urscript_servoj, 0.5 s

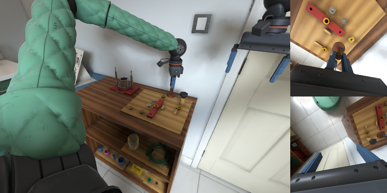R joints 114 24 -86 104 -65 98 -97, 639 61 1109, 0 0 -100, 0 100 0, 110. L joints -33 132 28 112 119 -67 -13, 699 370 935, 0 0 -100, 79 62 0, 19. Torso joints 480. Camera 128 63 1259, 62 57 -54, 68 -74 -1
servoj([1.9968, 0.4136, -1.4980, 1.8182, -1.1362, 1.7026, -1.6935]) # right
rq_move(0) # right
servoj([-0.5722, 2.3069, 0.4873, 1.9604, 2.0708, -1.1668, -0.2330]) # left
rq_move(211) # left
set_torso([0.480])

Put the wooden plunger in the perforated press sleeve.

servoj([1.9959, 0.4132, -1.4987, 1.8162, -1.1368, 1.7028, -1.6954]) # right
servoj([-0.3792, 2.1739, 0.4422, 1.8741, 2.0945, -1.4014, -0.4001]) # left
rq_move(222) # left
